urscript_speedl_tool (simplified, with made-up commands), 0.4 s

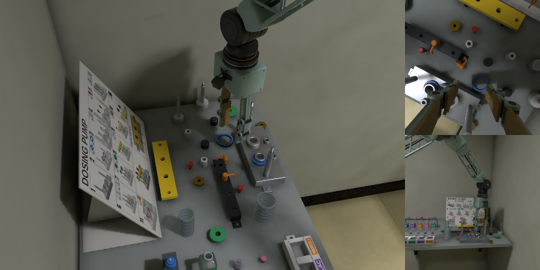R 118 803 791, 1 100 -1, -53 2 85, 68. Base. Camera 885, 3 73 68, 100 -4 0

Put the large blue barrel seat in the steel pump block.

speedl(in_tool([0.009, 0.049, 0.065, -0.01, 0.00, 0.17]), a=5)
rq_move(156)
set_base([0.000, 0.000, 0.000])
